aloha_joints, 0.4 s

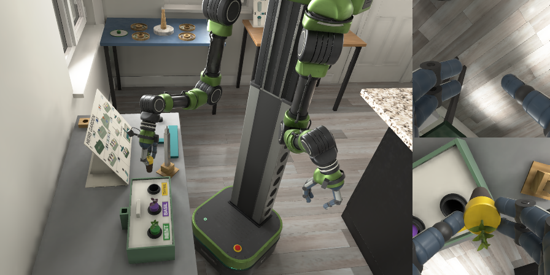R joints -4 1 110 19 -75 152, 519 -155 992, 0 1 -100, -84 -54 -1, 27, tips 0 -23 145, 12 21 146, -12 21 146. L joints 39 -7 138 -36 -106 -137, 281 465 1102, -1 0 -100, -18 98 0, 38, tips 0 29 145, 12 -27 146, -12 -27 146. Torso joints 763. Base. Camera 1056 655 1916, -56 -52 -64, -72 70 6
[0.688, -0.119, 2.409, -0.622, -1.848, -2.397, 0.30, 0.000, 0.029, 0.145, 0.012, -0.027, 0.146, -0.012, -0.027, 0.146, -0.069, 0.017, 1.912, 0.333, -1.302, 2.654, 0.22, 0.000, -0.023, 0.145, 0.012, 0.021, 0.146, -0.012, 0.021, 0.146, 0.763, 0.000, 0.000, 0.000]

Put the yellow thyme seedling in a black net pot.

[0.690, -0.120, 2.412, -0.620, -1.848, -2.398, 0.30, 0.000, 0.029, 0.145, 0.012, -0.027, 0.146, -0.012, -0.027, 0.146, -0.206, 0.105, 1.743, 0.304, -1.214, 2.674, 0.10, 0.000, -0.015, 0.142, 0.012, 0.015, 0.144, -0.012, 0.013, 0.144, 0.763, 0.000, 0.000, 0.000]
